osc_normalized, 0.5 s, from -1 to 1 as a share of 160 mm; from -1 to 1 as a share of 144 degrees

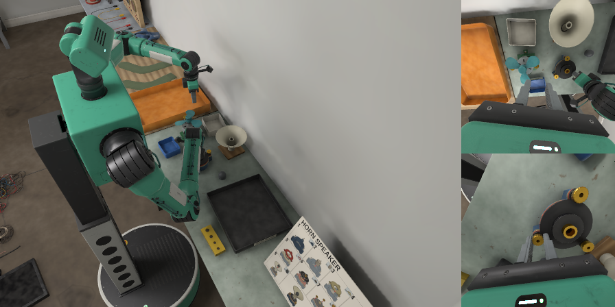R 400 94 871, 1 0 -100, 64 76 0, 22. L 490 292 1121, 0 1 -100, -26 -96 -1, 31. Base. Camera 32 -954 2183, 31 59 -75, 88 -47 0

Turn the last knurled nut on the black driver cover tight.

[-0.002, -0.002, 0.000, 0.001, 0.002, -0.018, 0.41, 0.000, 0.000, 0.000, 0.000, 0.000, 0.000, 0.43, 0.000, 0.000, 0.000]
